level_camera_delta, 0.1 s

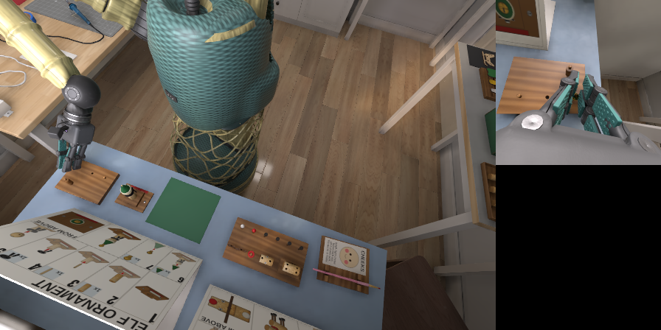R -490 679 327, -36 73 -59, -85 1 52, 11. Base. Camera 734, 8 89 45, 100 -8 0

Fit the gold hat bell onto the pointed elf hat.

R500494501500500500489
